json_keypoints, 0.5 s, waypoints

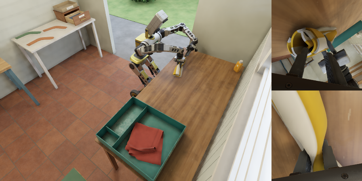R 446 -14 31, 10 1 -99, -99 -10 -10, 20. L 444 162 80, 1 -90 -44, 62 -34 71, 35. Base. Camera 944 -1368 1180, -44 51 -74, 79 61 -5
{"right": {"points": [433.8, -15.0, 150.5, 466.1, -12.2, 33.3, 426.5, -16.0, 29.1]}, "left": {"points": [443.2, 269.7, 133.3, 461.4, 152.7, 99.5, 427.2, 171.4, 60.8]}, "base": [0.0, 0.0, 0.000]}

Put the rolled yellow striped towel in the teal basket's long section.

{"right": {"points": [433.5, -15.0, 150.4, 463.2, -12.5, 32.9, 429.4, -15.6, 29.3]}, "left": {"points": [442.8, 306.5, 154.0, 454.6, 187.4, 122.7, 433.3, 213.4, 73.1]}, "base": [0.1, 0.0, 0.000]}
